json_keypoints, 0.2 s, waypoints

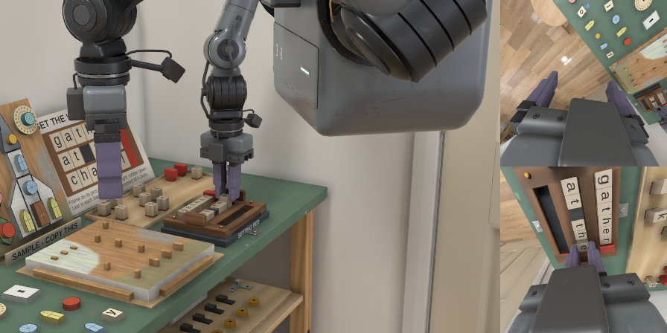R 86 -543 55, 0 0 -100, 79 -62 0, 19. L 317 -46 268, 0 0 -100, 0 -100 0, 94. Base. Camera 319 927 587, -18 -94 -31, -98 19 0
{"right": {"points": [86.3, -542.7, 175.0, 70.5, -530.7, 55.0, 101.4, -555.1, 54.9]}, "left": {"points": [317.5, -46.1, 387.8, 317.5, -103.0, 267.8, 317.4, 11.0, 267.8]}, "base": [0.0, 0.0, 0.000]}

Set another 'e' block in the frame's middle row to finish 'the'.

{"right": {"points": [86.5, -541.7, 169.9, 78.2, -535.6, 49.9, 94.2, -548.2, 49.9]}, "base": [-0.1, 0.1, 0.000]}
